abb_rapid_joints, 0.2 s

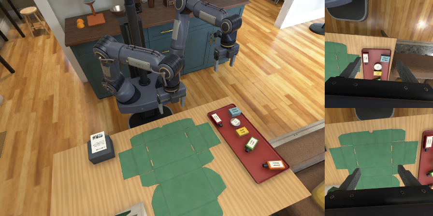R joints -41 38 -4 61 -14 94 38, 465 27 295, 2 0 -100, -1 100 0, 90. L joints 18 -12 3 97 -19 86 -16, 309 387 293, 7 3 -100, 0 100 3, 84. Torso joints 426. Base. Camera 916 -137 901, -60 16 -78, 33 94 -6
T_ROB_R: MoveAbsJ [-41.1,37.7,-3.8,60.6,-14.3,93.5,37.7], vmax, fine, tool0;
T_ROB_R: g_MoveTo 90.0;
T_ROB_L: MoveAbsJ [18.3,-12.4,3.3,96.7,-19.2,85.6,-15.9], vmax, fine, tool0;
T_ROB_L: g_MoveTo 84.3;
Set_torso [426.2];
Set_base [0.0,0.0,0.0];

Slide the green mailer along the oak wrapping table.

T_ROB_R: MoveAbsJ [-39.2,38.5,-4.4,65.4,-15.5,86.1,36.4], vmax, fine, tool0;
T_ROB_L: MoveAbsJ [16.2,-17.7,7.7,110.2,-19.3,76.5,-7.2], vmax, fine, tool0;
T_ROB_L: g_MoveTo 44.3;
Set_base [-0.1,-0.1,0.0];
